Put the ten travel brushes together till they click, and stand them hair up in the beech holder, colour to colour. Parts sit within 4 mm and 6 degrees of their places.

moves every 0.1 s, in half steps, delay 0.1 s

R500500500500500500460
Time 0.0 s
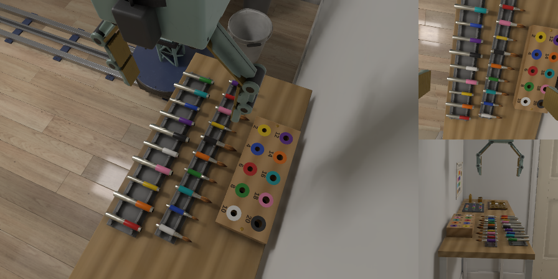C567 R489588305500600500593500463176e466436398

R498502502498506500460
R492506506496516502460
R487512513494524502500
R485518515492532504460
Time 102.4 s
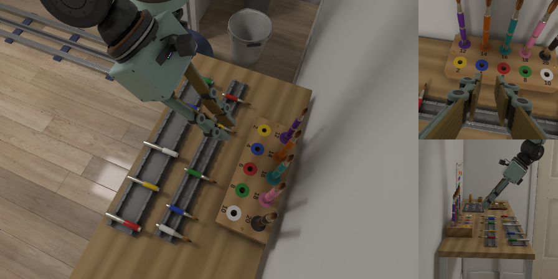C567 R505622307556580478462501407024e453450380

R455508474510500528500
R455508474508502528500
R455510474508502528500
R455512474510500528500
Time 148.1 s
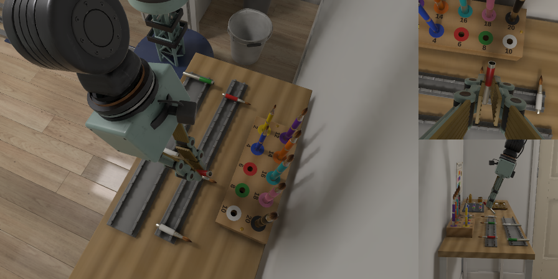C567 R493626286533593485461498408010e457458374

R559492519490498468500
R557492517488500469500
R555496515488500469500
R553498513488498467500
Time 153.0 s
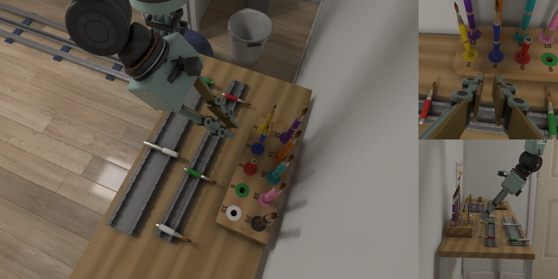C567 R510635316558580486460513409017e456458374

R517500585516494537500
R519504581512494537500
R518508567508494534500
R515510549502496532500
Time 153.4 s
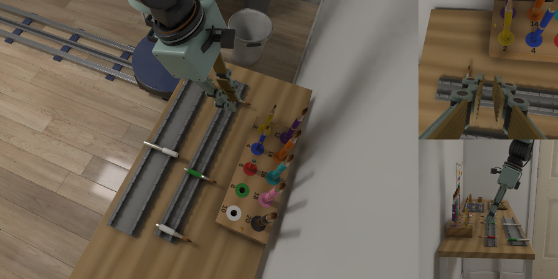C567 R513634334537593497459513410017e470449385

R514510541498498530500
R514514533497498526500
R511518523499498524500
R507520516501500520500
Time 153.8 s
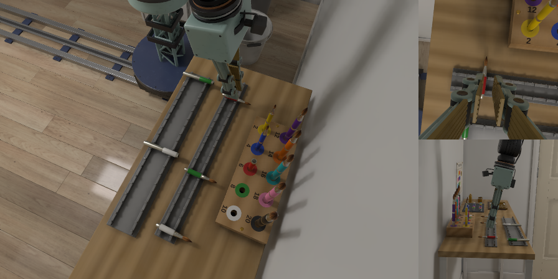C567 R516637343518598496459504409017e483446392

R507512510501500514500
R502506504
hold
hold
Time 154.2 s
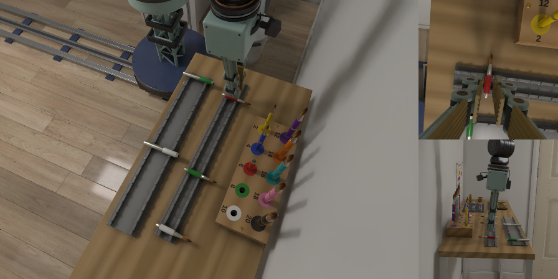C567 R517639345508600496459500409017e490448393

R500516500
R500532500
R500540498
R500532500
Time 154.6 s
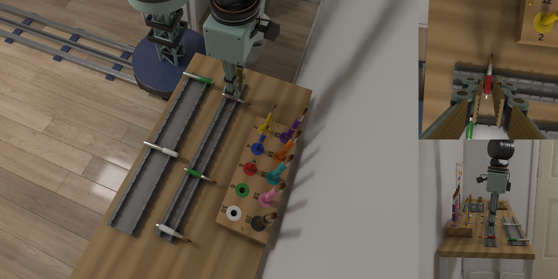C567 R517643345508600497459500409017e491450391

R500522500
R502514500
R500506500
R500504500498500500483
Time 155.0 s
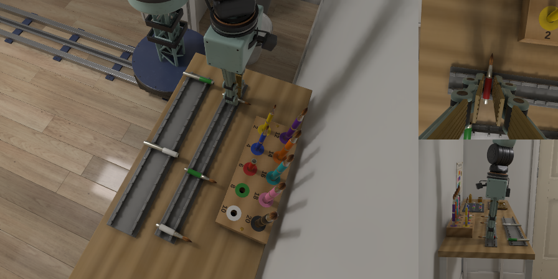C567 R517648345508600497459500409017e492454388

hold
hold
hold
R500502500
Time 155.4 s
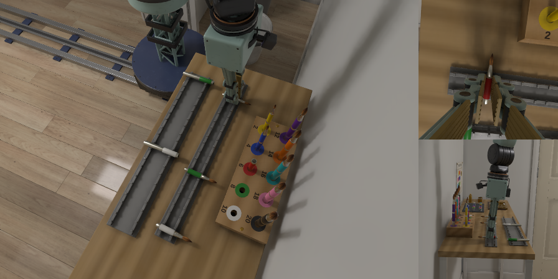C567 R517648345508600496459500409011e492454388

R498488494500500494500
R493474490499500488500
R489468487499500484500
R489474485501500482500
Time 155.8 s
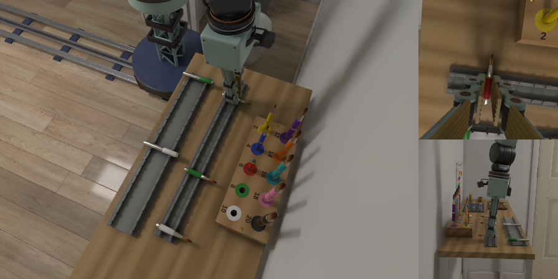C567 R516645344511599495459500409010e489452388

R489480483501500482500
R491478482501500482500
R489476479499500478500
R482470465500502472500
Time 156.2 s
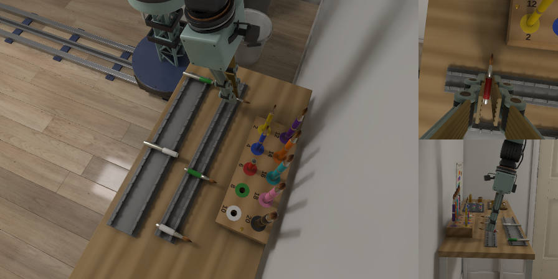C567 R514640341523597496459506409010e480449387

R477464449500502464500
R474458437496504458500
R476460431492504456500
R480460427486506459500
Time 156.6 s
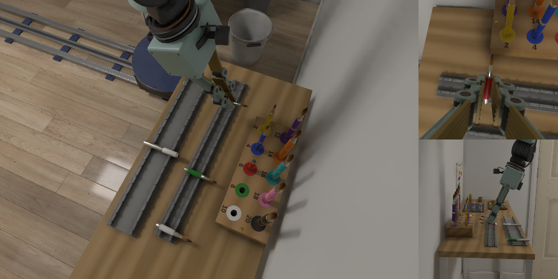C567 R510633331544590494460514409010e464449383

R486462427482506461500
R492466432480506461500
R496468434478506461500
R503474438478506461500
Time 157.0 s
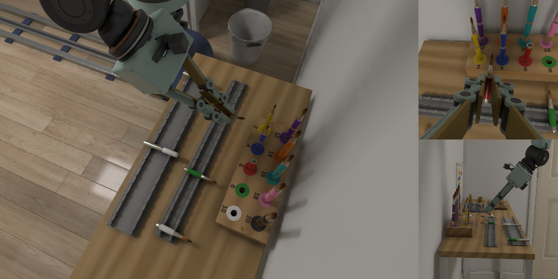C567 R507625317566574484461515409010e449454377

R511478441478506461500
R517482447476504461500
R521484453474504461500
R526488461476504461500
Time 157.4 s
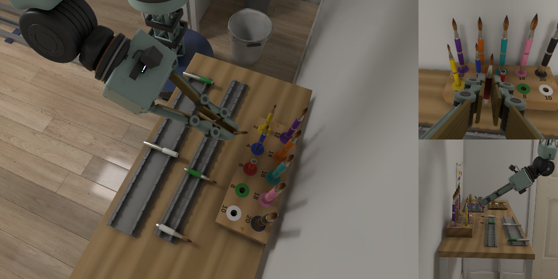C567 R509620304581552472461510408010e441465368

R532494464476504461500
R532500470476502461500
R531506478476502461500
R527510484476502461500
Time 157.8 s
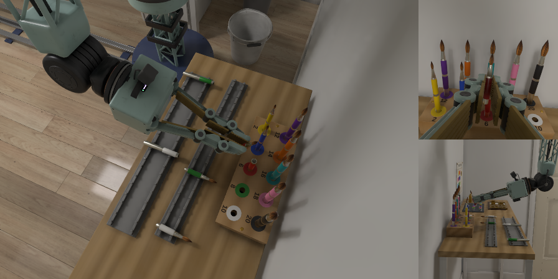C567 R514618295590525464461504408010e439482357

R525514489478502461500
R520518495484500467500
R514520501489500475500
hold
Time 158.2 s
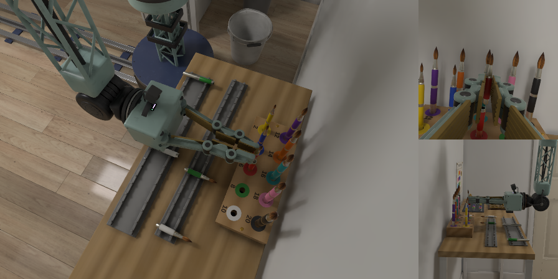C567 R519620292592498461461500408010e441505347

R504506504498500494500
hold
hold
hold
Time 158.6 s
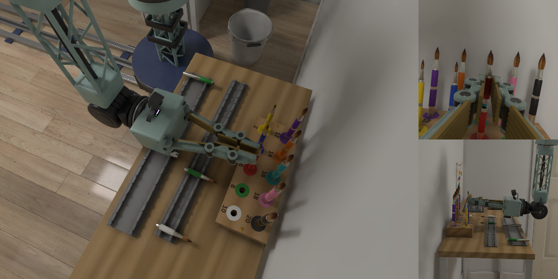C567 R520622292592491461461499408010e442513344

hold
hold
R500504500
R500508498
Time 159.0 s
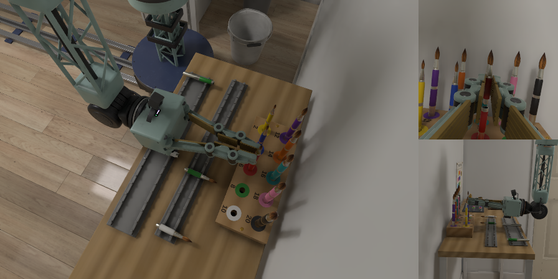C567 R520622292592491461461500408010e442513344

R500512498
R500512500
R500512502
R500514500
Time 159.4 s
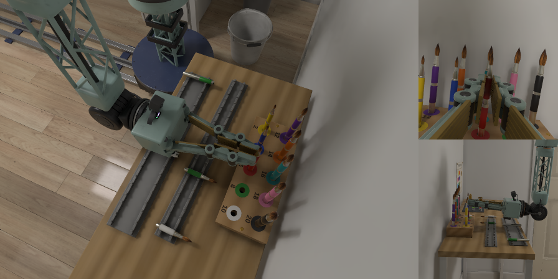C567 R520624292592491462461500408010e442515344

R500514500
R500516500
hold
R500508500502500502500
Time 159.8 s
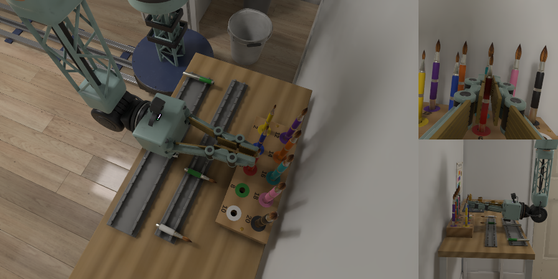C567 R520626292592490462461499408010e442517343

R502508500
hold
hold
R500502500
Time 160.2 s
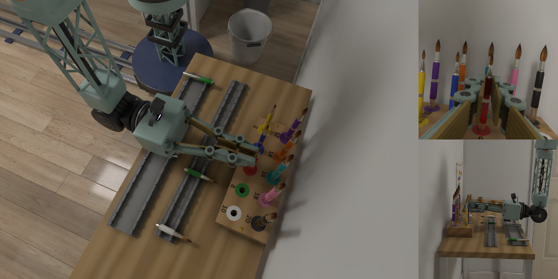C567 R520626292592491462461500408010e442517343

R500498500
R500494500
R500490500
hold
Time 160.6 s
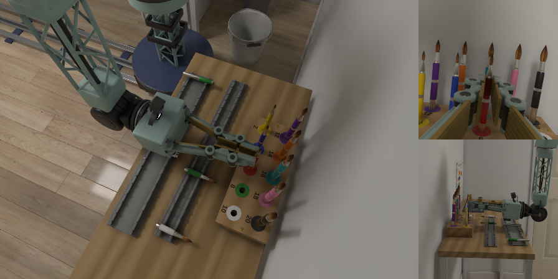C567 R520625292592492461461500408010e442516343

hold
hold
R500506500
R500510500500500500512
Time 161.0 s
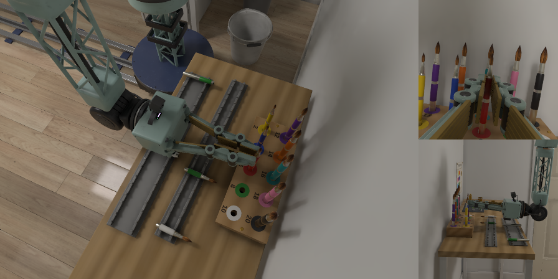C567 R520625292592492462461500408010e442515344

R500508500
hold
hold
R498500500
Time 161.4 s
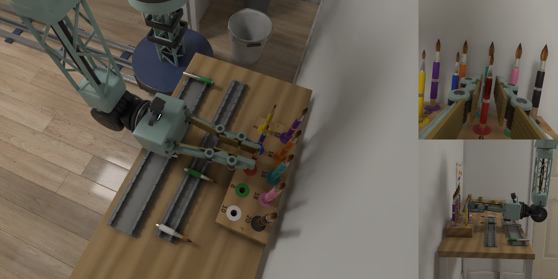C567 R520626292592492462461500408023e442516343

R484496507507500512500
R471492514513500523500
R463486522518498531500
R467490524520498535500
